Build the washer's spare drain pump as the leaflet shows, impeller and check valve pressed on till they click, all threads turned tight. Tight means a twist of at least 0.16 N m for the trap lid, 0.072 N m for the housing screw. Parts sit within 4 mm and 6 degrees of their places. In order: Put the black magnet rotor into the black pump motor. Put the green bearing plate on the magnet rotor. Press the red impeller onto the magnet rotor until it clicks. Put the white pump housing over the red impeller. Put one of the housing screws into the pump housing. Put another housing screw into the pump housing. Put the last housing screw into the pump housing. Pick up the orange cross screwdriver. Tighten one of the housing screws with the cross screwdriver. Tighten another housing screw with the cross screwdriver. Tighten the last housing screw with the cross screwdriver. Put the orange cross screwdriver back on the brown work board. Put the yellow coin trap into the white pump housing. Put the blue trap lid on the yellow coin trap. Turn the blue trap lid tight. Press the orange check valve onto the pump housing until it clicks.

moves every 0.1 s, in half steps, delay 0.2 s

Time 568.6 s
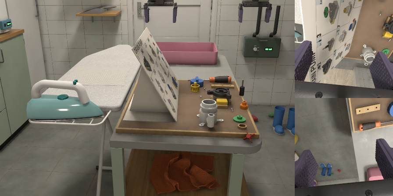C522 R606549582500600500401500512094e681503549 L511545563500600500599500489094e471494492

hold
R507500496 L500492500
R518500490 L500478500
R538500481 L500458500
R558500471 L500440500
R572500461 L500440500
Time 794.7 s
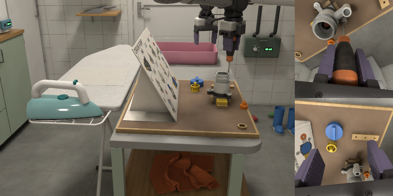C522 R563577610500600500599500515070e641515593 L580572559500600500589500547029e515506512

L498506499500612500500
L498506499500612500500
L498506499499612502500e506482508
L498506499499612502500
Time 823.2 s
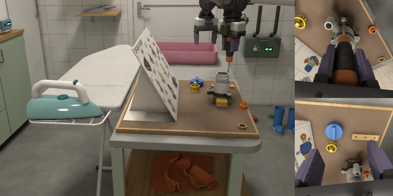C522 R563577610500600500599500515070e641515593 L579573559500600500575500434029e516497516

L502500501500386500500
L502500501500386500500e497516495
L500500500500386500500
L502500501500386500500e497512495
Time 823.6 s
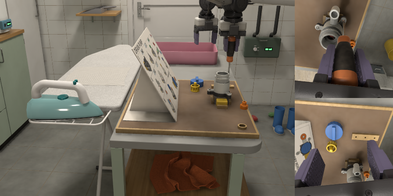C522 R563577610500600500599500515070e641515593 L580573559500600500599500514029e516500515

L502500501500384500500
L501498503500384500500
L499500502500394500500e499516496
L499504502500434500500
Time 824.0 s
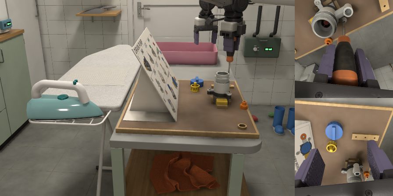C522 R563577610500600500599500515070e641515593 L580572559501600500554500584029e516503514

L502506501500476500500
hold
L501504498500500500500
hold
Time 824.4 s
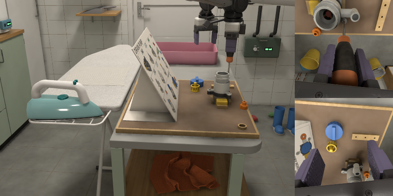C522 R563577610500600500599500515070e641515593 L580573559500600500527500596029e516505513

L500502500
L500502500500508500500
L501502498500550500500
L501502498500596500500
L499502497500618500500e502478507
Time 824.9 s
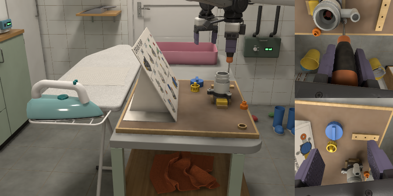C522 R563577610500600500599500515070e641515593 L580573559500600500529500596029e516505513

L499502497500622500500
L498502499500620500500
L498502499500620500500e504482508
L498502499500620500500
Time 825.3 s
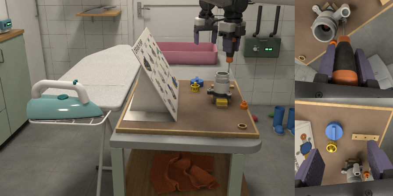C522 R563577610500600500599500515070e641515593 L580573559500600500593500536029e516501515

L498502499500620500500
L498502499500620500500e504484506
L498502499500620500500
L499502502499620502500
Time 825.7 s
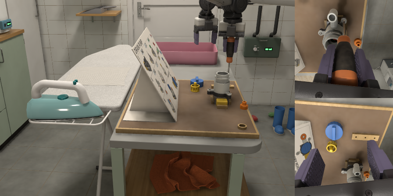C522 R563577610500600500599500515070e642515593 L579573559501600500587500450029e516497516

L499502502499622502500e507490504
L499502502500622500500
L497502501500618500500e503488503
L500502500502604501500
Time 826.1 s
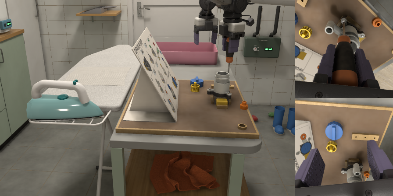C522 R563577610500600500599500515070e642515593 L579573559500600500514500401029e517495516

L500502500502592501500
L499502502500586500500e505490504
L499502502500582500500
L502502501501582503500
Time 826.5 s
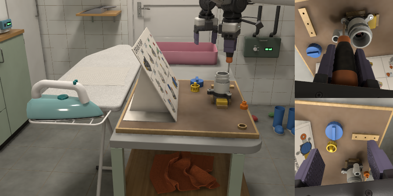C522 R563577610500600500599500515070e641515593 L579573559501600500443501418029e518493517

L502502501501584503500
L500502500500584500500
L500502500500584500500e502496501
L502502501502584501500
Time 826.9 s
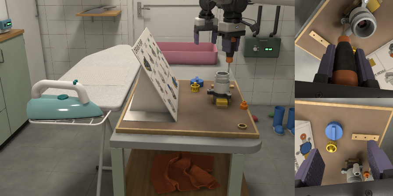C522 R563577610500600500599500515070e642515593 L580573560500600500406500466029e518492517

L502502501500584500500
L502502501500584500500e507494504
L500500500500498500500
hold
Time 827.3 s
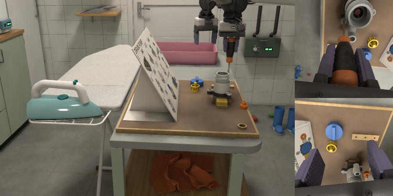C522 R563577610500600500599500515070e641515593 L580573560500600500404501527029e519491518

hold
hold
hold
L500498500500494500500
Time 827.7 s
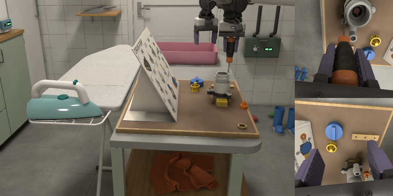C522 R563577610500600500599500515070e641515593 L580573560500600500402500519029e519491518

L500496500500490500500
L501494498500492500500
L503492499
L502492501498504499500
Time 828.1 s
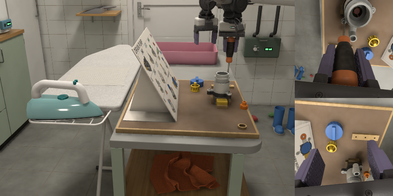C522 R563577610500600500599500515070e641515593 L579573560500600500401500516029e519491518

L502494501498510499500
L502496501501514498500
L500498500501514498500
L500498500500508500500
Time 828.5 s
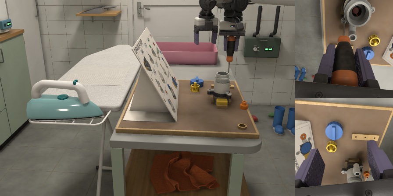C522 R563577610500600500599500515070e642515593 L580572559500600500402500521029e519491518

L500496500
hold
hold
hold
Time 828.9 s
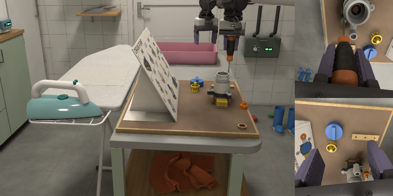C522 R563577610500600500599500515070e641515593 L580572559500600500403500525029e519490518

R492500485492498498460 L500486500
R484502463483496495460 L500468500
R472504436469492492460 L498444499
R463506413457488488500 L498430499502498501500
R456504396450486486460 L494432498506486502500
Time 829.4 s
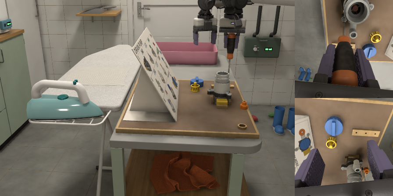C522 R561577604503600491599499517068e637516592 L580567559500600500403500525029e517486518

R454504389445488487467 L487448496508474502500
R454502393445488489500 L482472492514458502500e478466491
R459500405451488490500 L476494490520444502500e480476491
R468500429463492492500 L470508488523438499500e475486488
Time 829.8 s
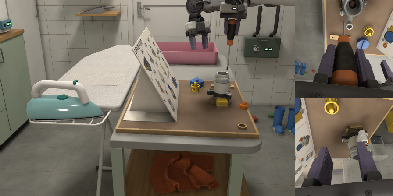C522 R552578582515588456596498527032e622523587 L578554559499600505401498511029e513478516

R479502453477496495500 L471514486524436497500
R492500479489498496500 L471514486527434496500
R497498495 L470514488528434492500
L470518490529434488500
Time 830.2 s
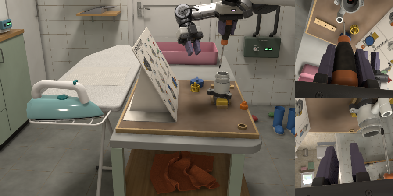C522 R546578568522574437594500533022e614527582 L572556556493598520406501465029e508477514

L470520488530436486500
L472522489530438484500
L470522488531438483500
L470522488532440479500
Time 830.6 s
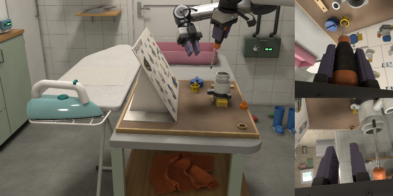C522 R546578568522574436594500533022e614527582 L566559554488593535429517431029e503482511

L470524490533442477500
L469526492533444475500
L471526493534444473500
L471526493534448471500
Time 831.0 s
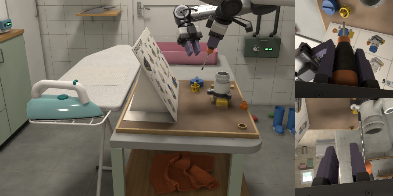C522 R546578568522574436594500533022e614527582 L559565551482584551475547415029e494499502

L473526493532456472500
L480520496524466478500
L489512496515478486500
L494504498508490494500
